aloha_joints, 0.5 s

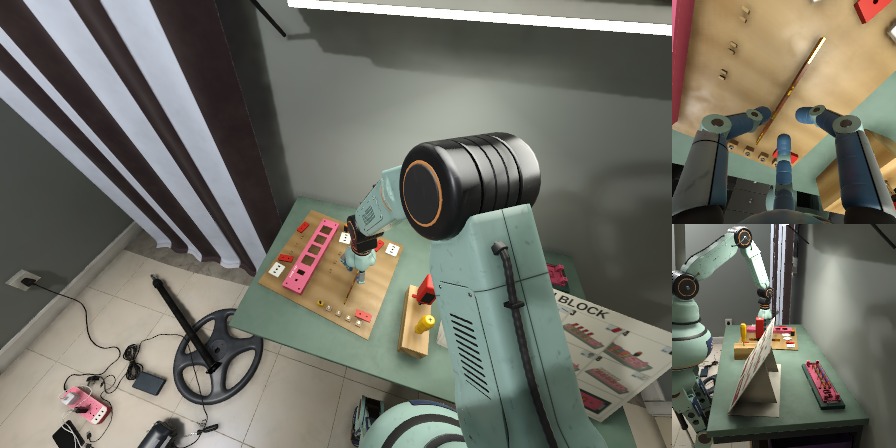R joints -33 45 106 -5 25 135, 402 264 77, 0 0 -100, -13 -99 0, 33, tips 0 -25 146, 20 12 146, -21 12 145. Torso joints 319. Base. Camera 40 231 803, 58 17 -79, 29 -96 0
[-0.568, 0.790, 1.857, -0.092, 0.430, 2.352, 0.23, 0.000, -0.025, 0.146, 0.020, 0.012, 0.146, -0.021, 0.012, 0.145, 0.319, 0.000, 0.000, 0.000]

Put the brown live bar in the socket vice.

[-0.568, 0.790, 1.857, -0.091, 0.430, 2.351, 0.14, 0.000, -0.020, 0.146, 0.017, 0.010, 0.145, -0.017, 0.010, 0.145, 0.319, 0.000, 0.000, 0.000]
